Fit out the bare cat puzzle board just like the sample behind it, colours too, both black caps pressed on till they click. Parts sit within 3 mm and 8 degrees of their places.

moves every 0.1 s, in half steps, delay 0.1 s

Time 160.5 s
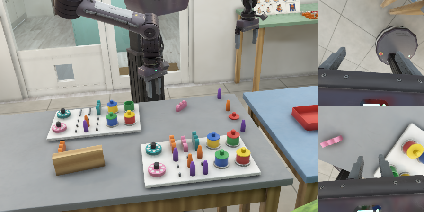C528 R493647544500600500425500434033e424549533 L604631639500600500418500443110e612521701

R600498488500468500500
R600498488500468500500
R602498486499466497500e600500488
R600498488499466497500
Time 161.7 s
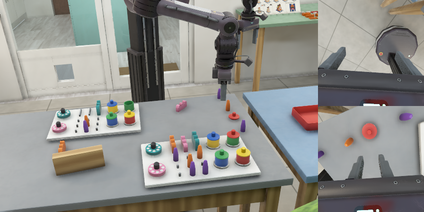C528 R561649535499600500487500401033e490552535 L604631639500600500418500443110e612521701

R545538495498486499500
R519530495498492499500
R504514498499496497500
hold
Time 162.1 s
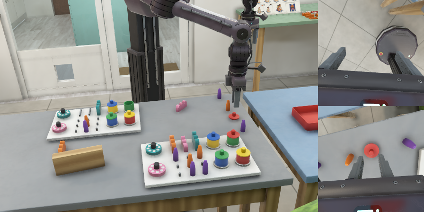C528 R571656534499600500497500400033e504556546 L604631639500600500418500443110e612521701

hold
hold
hold
R495524501
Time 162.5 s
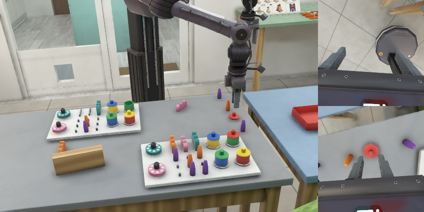C528 R571656534500600500497500400033e504556546 L604631639500600500418500443110e612521701

R493548500
R493552500
R496542500
R496524502
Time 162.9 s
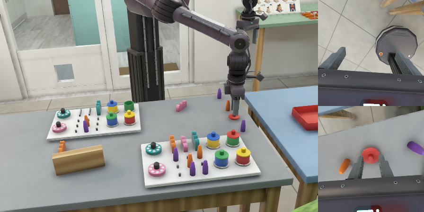C528 R570666534500600500497500400033e506561550 L604631639500600500418500443110e612521701

hold
hold
R496498500500500500468
hold
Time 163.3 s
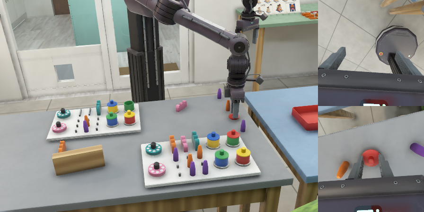C528 R570668534500600500497500400033e507563552 L604631639500600500418500443110e612521701

R496498502
hold
hold
hold
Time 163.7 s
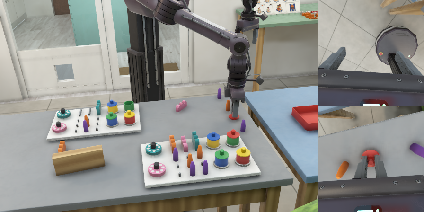C528 R571668534500600500497500400013e507563552 L604631639500600500418500443110e612521701

hold
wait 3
R493498500
hold
hold
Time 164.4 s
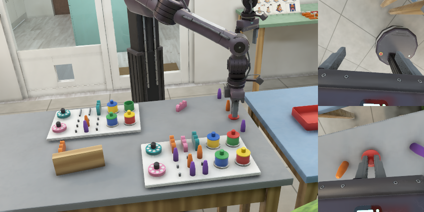C528 R570668534500600500497500400013e507563552 L604631639500600500418500443110e612521701

hold
R495474504e499480490
R491446504500496500500
R472426504500492500500
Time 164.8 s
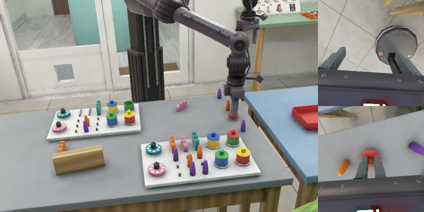C528 R570664534500600500498500400013e506561550 L604631639500600500418500443110e612521701

R450422510502488501500
R426432511502486501500
R409450515500486500500
R400468519500484500500e409474453
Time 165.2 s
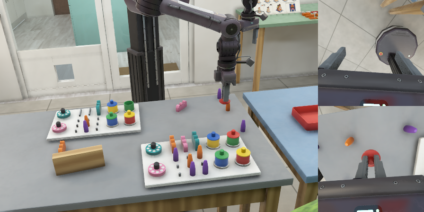C528 R558649536500600500507500400013e493551537 L604631639500600500418500443110e612521701

R397482520502482501500e412478464
R394492521502482501500e416486473
R394498521502482501500
R394500518500482500500
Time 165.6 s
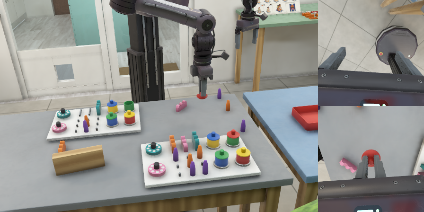C528 R536646540500600500520500402013e472547528 L604631639500600500418500443110e612521701

R394500518500482500500
R395498519502482501500
R395500519501482503500
R395500519499482502500
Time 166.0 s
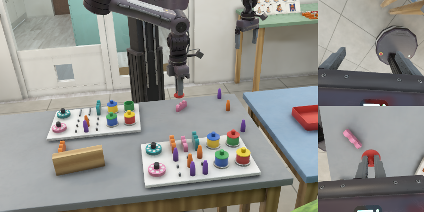C528 R513645544500600500533500406013e451545526 L604631639500600500418500443110e612521701

R395500519500482500500e405484518
R395500519500482500500
R396500522500482500500
R394502521502484501500
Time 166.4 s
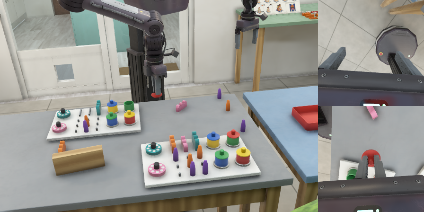C528 R490646548500600500546500411013e430542530 L604631639500600500418500443110e612521701

R395506519502486501500
R398512518500486500500
R407518519500488500500
R439530512499492502500
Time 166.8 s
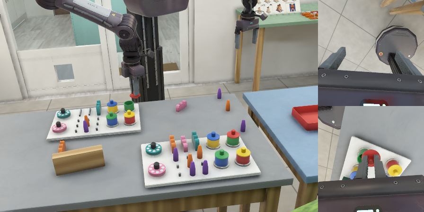C528 R468648552500600500556500417013e406542545 L604631639500600500418500443110e612521701

R472538504499496502500
R493526500
hold
hold
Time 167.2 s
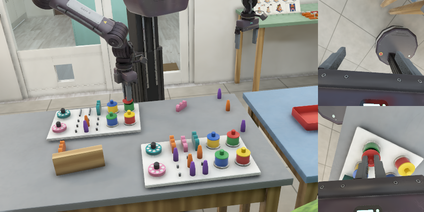C528 R462654553499600500558501419013e400542550 L604631639500600500418500443110e612522701

hold
hold
hold
R503500499
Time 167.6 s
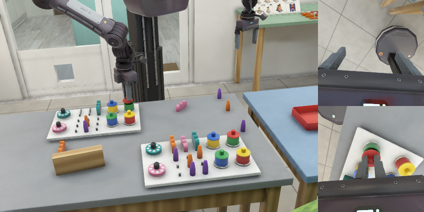C528 R462654553499600500558500419013e400542550 L604631639500600500418500443110e612521701

hold
R502500501
hold
hold
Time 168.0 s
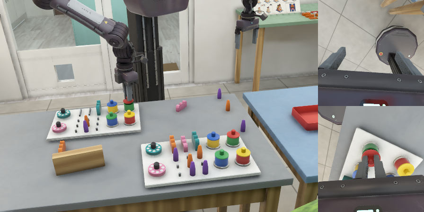C528 R463654553499600500558500418013e401542549 L604631639500600500418500443110e612521701

hold
R499500502
R501502503
R501504503
R499506502
R499508502
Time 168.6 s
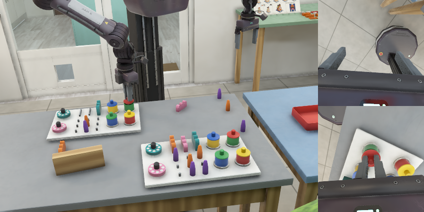C528 R463655553499600500558500418013e401542549 L604631639500600500418500443110e612521701

R499508502
R499508502
R499508502
R499508502
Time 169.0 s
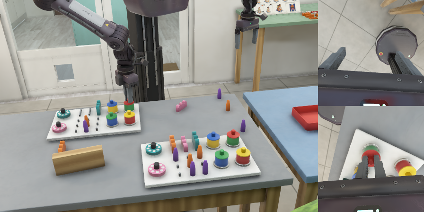C528 R463656553499600500558500419013e402543548 L604631639500600500418500443110e612521701

R497510501
R499500502
hold
R497500501
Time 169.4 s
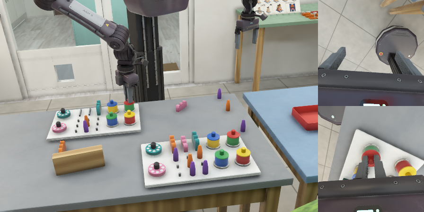C528 R463656554499600500558500418013e403543548 L604631639500600500418500443110e612522701

hold
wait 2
R499500502500500500515
hold
hold
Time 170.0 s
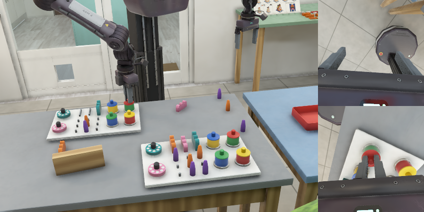C528 R463656553499600500558500419013e402543548 L604631639500600500418500443110e612521701

hold
hold
hold
R497492501
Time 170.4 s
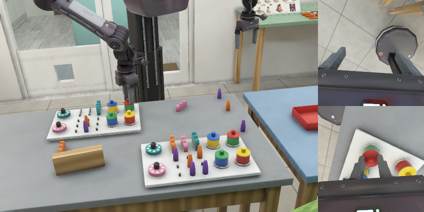C528 R463657553499600500558500419028e402543548 L604631639500600500418500443110e612521701

R497470501501498498500
R490454489499494497500
R467458462498484499503
R445472437500474500504
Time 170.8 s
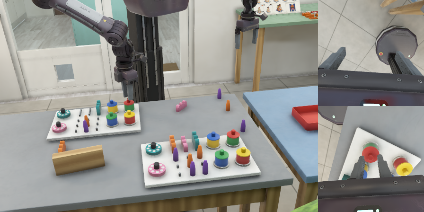C528 R462651552500600500560500420028e398541552 L604631639500600500418500443110e612521701

R435486426502470501500
R434494423500468500500
R436496424500466500500
R438498428499464502500
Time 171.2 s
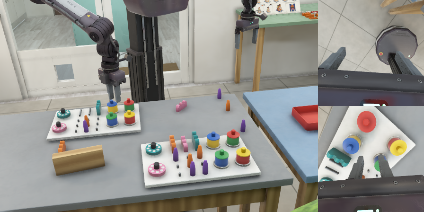C528 R449647537500600500576500435032e391539563 L604631639500600500418500443110e612521701

R441498432499464502500
R441498434500466500503
R441500434498466499500
R442500433498464499500
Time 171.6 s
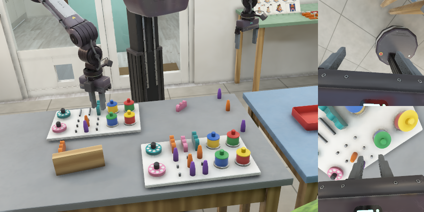C528 R436647521500600501590500457032e390539564 L604631639500600500418500443110e612521701

R442500433500464500500
R442500430499466502500
R438504428499466502500
R438508428498466499500
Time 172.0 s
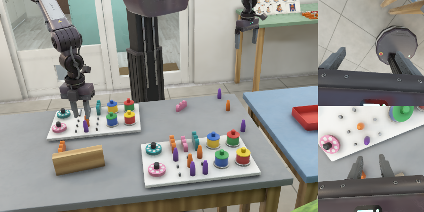C528 R423647506500600501598500482035e392539560 L604631639500600500418500443110e612521701

R438520428498468499500
R445528437499472502500
R462536459499478502500
R480532479497486501500
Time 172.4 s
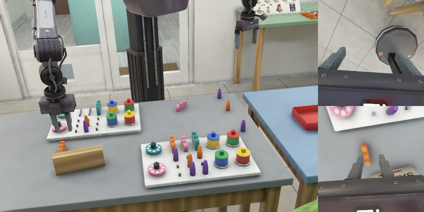C528 R410652490500600501600500507035e399541551 L604631639500600500418500443110e612521701

R492516493497494501500
hold
hold
R501498503
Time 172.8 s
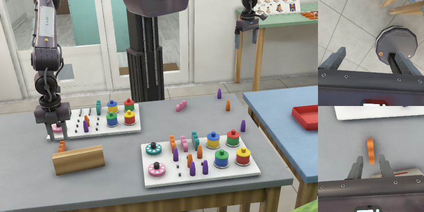C528 R407656487500600500599500513035e402543548 L604631639500600500418500443110e612521701

hold
R499500502
R499518502
R501542503
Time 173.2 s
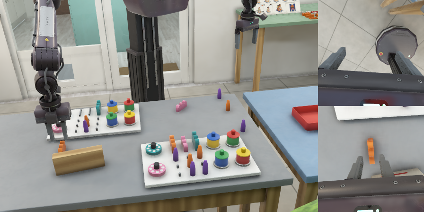C528 R407657487500600500599500513035e402543548 L604631639500600500418500443110e612521701

R502554504e530518474
R501552503
R500534500
hold
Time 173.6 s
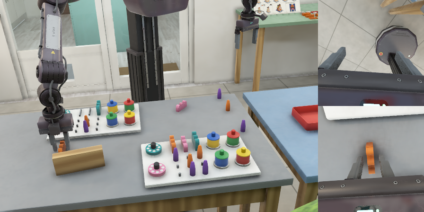C528 R407668487500600500599500513035e408547544 L604631638500600500418500443110e612521701

R501498503500500500500
R501496503500500500465
hold
hold
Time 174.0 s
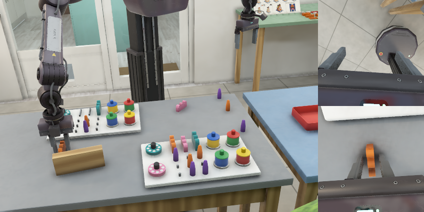C528 R407669487500600500599500513035e409548543 L604631639500600500418500443110e612521701

hold
hold
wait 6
R501496503
hold
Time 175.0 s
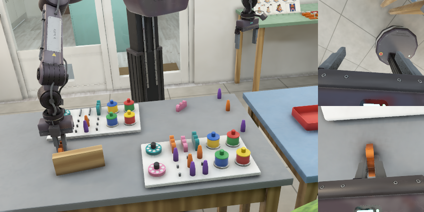C528 R407669487500600500599500513014e408548543 L604631639500600500418500443110e612521701

hold
R501472503
R499444509
R499426532
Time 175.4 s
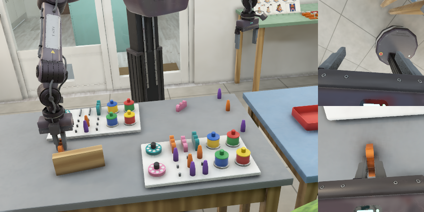C528 R407665487500600500599500513014e407547544 L604631638500600500418500443110e612521701

R504422556
R504436582500502500500
R504456598
R504474605e451486582
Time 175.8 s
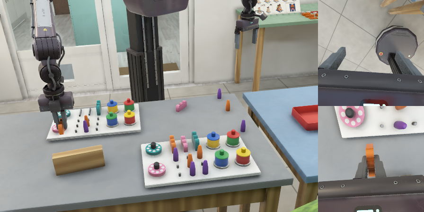C528 R408651500500600499599500512014e394539558 L604631639500600500418500443110e612521701

R506486606e461488581
R507494609e469486579
R504500610501502498500e476482574
R504506610e481482575
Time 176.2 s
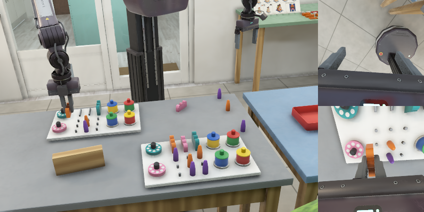C528 R409648524500600500599500512014e384536577 L604631639500600500418500443110e612522701

R505512608500502500500e487482569
R505528601e492488551
R503544588
R501550552
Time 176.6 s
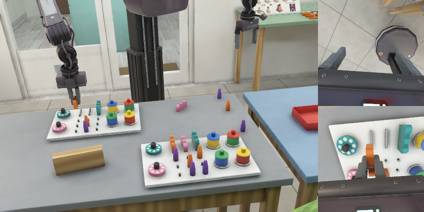C528 R410653546500600500599500511014e381532591 L604631639500600500418500443110e612522701

R499548521
R500528504
R499508502
hold
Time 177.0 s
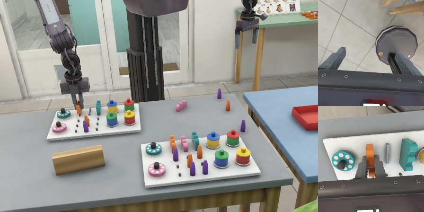C528 R410661551500600500599500511014e382533589 L604631639500600500418500443110e612522701

hold
hold
R500502500500502500500
R500506500
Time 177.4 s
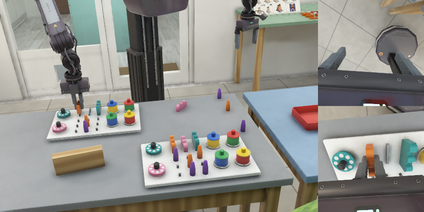C528 R410661551500600500599500510014e382533589 L604631639500600500418500443110e612522701

R500508500
R499508502
R499508502
R499508502
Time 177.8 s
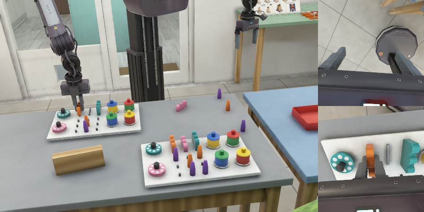C528 R410663551500600500600500510014e382534587 L604631639500600500418500443110e612522701

R499508502e504498481
R501508503e505492475
Re503500488
hold
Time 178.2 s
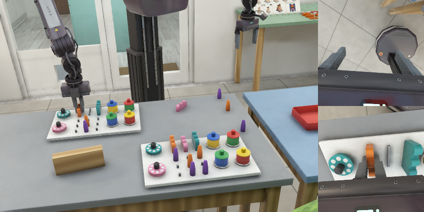C528 R410665551500600500600500510014e383533584 L604631639500600500418500443110e612522701

hold
R499500502
R499500502500500500515
hold
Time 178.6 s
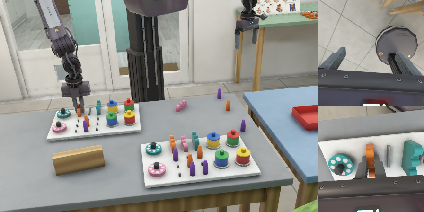C528 R410665551500600500600500510014e383533584 L604631639500600500418500443110e612522701

hold
hold
hold
hold
R500494500
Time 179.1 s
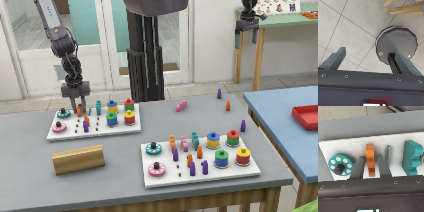C528 R410665551500600500600500510029e383533583 L604631639500600500418500443110e612522701

R500472500
R505448503
R531438507500506500500
R560442508500512500503
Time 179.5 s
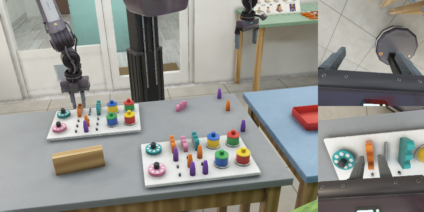C528 R411658551500600500600500509029e382531588 L604631639500600500418500443110e612522701

R586460508500516500500e501512491
R603480508500518500504e506526455
R610492508500520500500e513534428
R610496508500520500506
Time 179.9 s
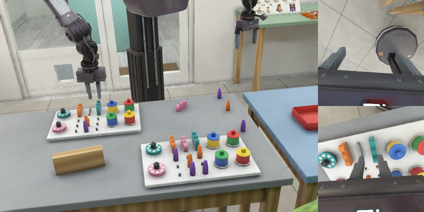C528 R431650552500600500600500496030e382532586 L604631639500600500418500443110e612522701

R609498509500522500500
R608498511500524500500
R608500511501524498500
R609500509501524498500
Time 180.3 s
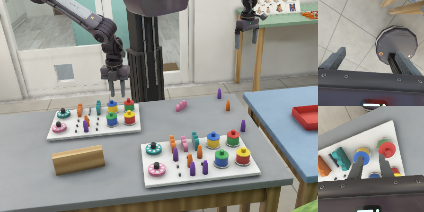C528 R455650554500600500598500480035e391539563 L604631639500600500418500443110e612522701

R609498509500524500500
R608498511500524500500e621520400
R608500511500524500500
R606500510500524500500
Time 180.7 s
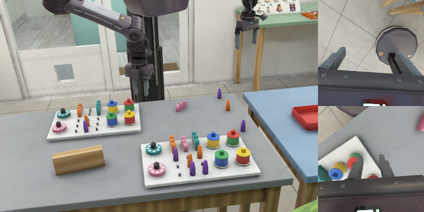C528 R479650556500600500593500463035e413545539 L604631639500600500418500443110e612521701

R608500511500522500500
R608502511501522498500
R606508510501520498500
R600514509500518500500e610520491
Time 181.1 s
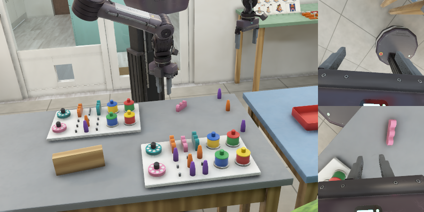C528 R504651558500600500585500447035e441550528 L604631639500600500418500443110e612521701

R576522506500514500500e586520500
R548526505498508499500e554520504
R520518502499504497500
hold
